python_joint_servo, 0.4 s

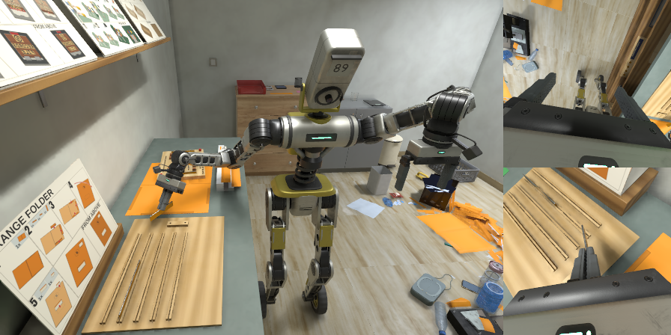R joints -43 15 78 117 -120 73 -16, 131 -618 942, 53 -37 -76, -57 -82 0, 3. L joints 131 30 -110 81 -56 97 -133, 464 155 1226, 0 0 -100, 0 -100 0, 110. Torso joints 465. Base. Camera 1030 -352 1603, -87 9 -48, 9 100 2
right.servo_j([-0.751, 0.269, 1.365, 2.036, -2.090, 1.266, -0.273])
right.gripper.move(0.003)
left.servo_j([2.278, 0.515, -1.927, 1.411, -0.979, 1.695, -2.318])
left.gripper.move(0.110)
torso.move(0.465)
base.move(0.000, 0.000, 0.000)

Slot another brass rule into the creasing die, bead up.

right.servo_j([-0.848, 0.050, 1.577, 2.003, -1.974, 1.238, -0.384])
right.gripper.move(0.000)
left.servo_j([2.278, 0.516, -1.928, 1.412, -0.980, 1.694, -2.318])
